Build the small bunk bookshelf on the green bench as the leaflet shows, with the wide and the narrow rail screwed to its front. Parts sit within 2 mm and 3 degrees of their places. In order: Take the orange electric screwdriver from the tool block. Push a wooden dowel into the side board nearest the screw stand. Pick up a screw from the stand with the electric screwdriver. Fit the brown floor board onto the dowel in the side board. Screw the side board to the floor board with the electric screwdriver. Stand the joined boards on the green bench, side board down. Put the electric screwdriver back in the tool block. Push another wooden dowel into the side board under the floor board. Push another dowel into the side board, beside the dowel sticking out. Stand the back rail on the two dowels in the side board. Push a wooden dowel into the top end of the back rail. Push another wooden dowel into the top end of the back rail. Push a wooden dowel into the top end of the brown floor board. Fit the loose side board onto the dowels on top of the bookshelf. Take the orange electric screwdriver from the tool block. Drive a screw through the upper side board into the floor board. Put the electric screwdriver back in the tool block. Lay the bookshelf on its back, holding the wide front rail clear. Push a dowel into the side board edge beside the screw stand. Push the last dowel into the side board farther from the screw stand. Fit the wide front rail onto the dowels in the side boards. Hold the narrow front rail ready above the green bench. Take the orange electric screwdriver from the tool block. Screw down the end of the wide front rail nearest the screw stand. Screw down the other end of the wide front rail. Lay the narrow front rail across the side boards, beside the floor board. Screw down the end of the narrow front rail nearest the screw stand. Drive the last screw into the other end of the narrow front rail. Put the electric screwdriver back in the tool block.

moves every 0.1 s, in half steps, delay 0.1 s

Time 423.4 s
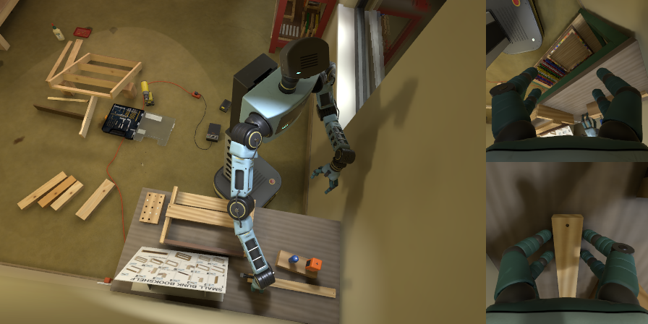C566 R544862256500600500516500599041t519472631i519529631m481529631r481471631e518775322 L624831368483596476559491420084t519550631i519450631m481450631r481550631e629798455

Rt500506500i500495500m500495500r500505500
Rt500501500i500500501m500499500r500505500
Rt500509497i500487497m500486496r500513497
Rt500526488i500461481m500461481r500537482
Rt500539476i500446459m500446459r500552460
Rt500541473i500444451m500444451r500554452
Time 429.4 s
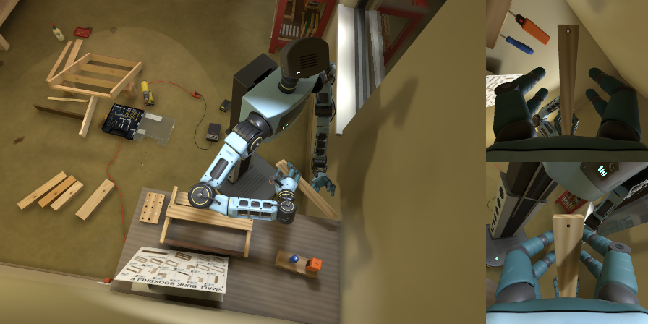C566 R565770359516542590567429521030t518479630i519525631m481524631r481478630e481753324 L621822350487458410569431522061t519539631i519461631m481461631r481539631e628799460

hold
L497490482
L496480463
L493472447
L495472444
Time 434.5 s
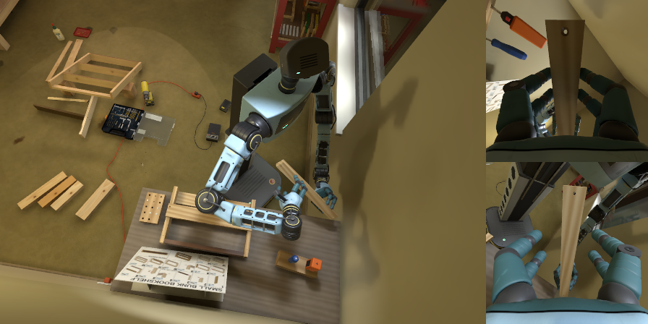C566 R570771338517556581561429536070t518456631i519543631m481543631r481458631e491759320 L619815333486458410568430522030t519521630i519475631m481475631r481521630e626798448

R560544435454494486500e561512480 L500498504
R559544428452494487500e558500479
R557544423451492490500e556490477
R555544417451490490500e554488480
R555542411450490494500e558490483
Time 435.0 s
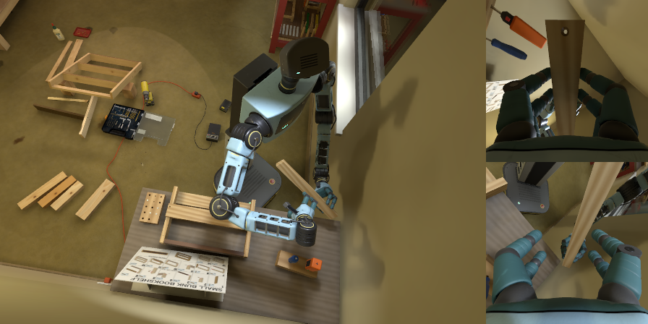C566 R583782319518580557551443564070t518456631i519543631m481543631r481458631e504760316 L619815333486458410568430522030t519521630i519475631m481475631r481521630e626799449

R552540405451488496500
R550538400450488499500
R550538395451486501500
R549536392452484504500
R546534389453482506500
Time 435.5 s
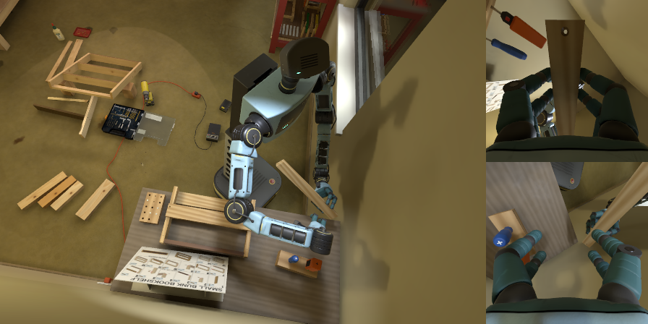C566 R593790298514594533545465582070t518456631i519543631m481543631r481458631e518758313 L619815333486458410568430522030t519521630i519475631m481475631r481521630e626799449

R544534385453482511500
R541532382453482512500
R534534393458482515500
R527536413466484512500
R518532443476488510500
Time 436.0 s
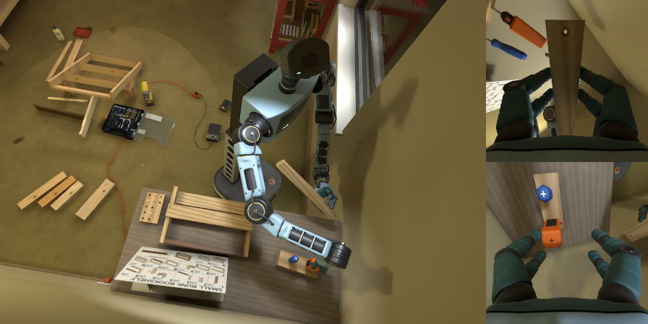C566 R601799273502600504533495594071t518456631i519543631m481543631r481458631e535753313 L619815333486458410568430522030t519521630i519475631m481475631r481521630e626799449

R508520471
Lt499460475m500556449
hold
hold
hold
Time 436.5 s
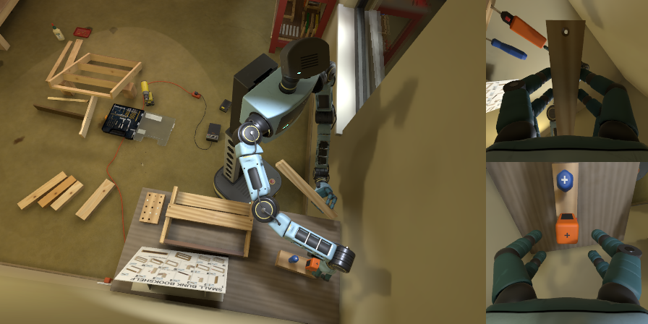C566 R601801270500600500532500595071t518456631i519543631m481543631r481458631e538752314 L619815333486458410568430522030t518521630i519475631m481475631r481521630e626799449

R498522505498500496500
R496544506498498494500
R496564506
R495570504
R497572503
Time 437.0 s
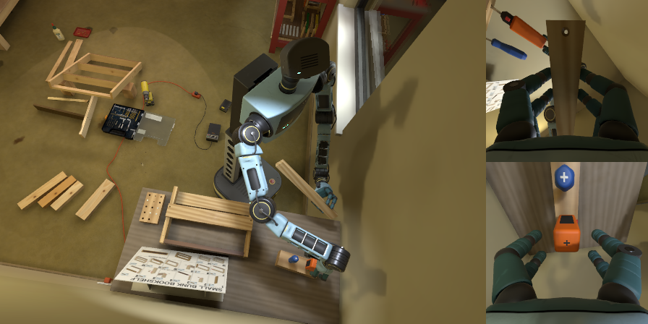C566 R601810270503600499531500595071t518456631i519543631m481543631r481458631e536756315 L619815333486458410568430522030t518521630i519475631m481475631r481521630e626799449

R499570503497500499500
R500560504
R500548504
R500536504
R499526503
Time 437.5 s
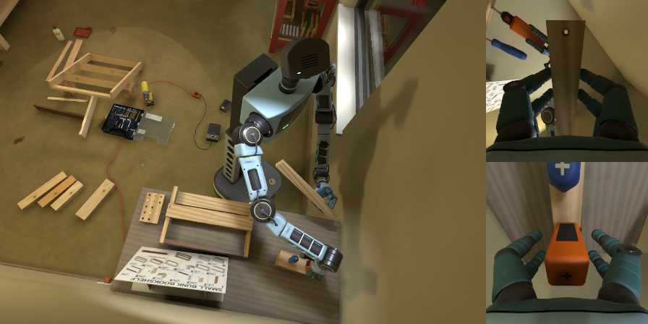C566 R601823270503600499531500595071t518456631i519543631m481543631r481458631e537760317 L619815333486458410568430522030t518521630i519475631m481475631r481521630e626799449

R499516503
hold
R500500504
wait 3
Lt501460476
R500496504
